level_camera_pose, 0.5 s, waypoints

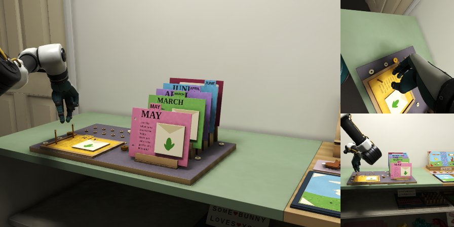R -366 300 1237, 10 97 -23, -2 23 97, 17, tips 11 20 124, 22 52 126, 2 51 125, -10 43 56, -21 37 54. Base. Camera 400, 0 23 97, 100 1 0
R409575559510597477498523597017t500500500i500500500m500500500r500500500l500500500 B500500500

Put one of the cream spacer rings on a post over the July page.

R410573557500600500527500596017l501500500
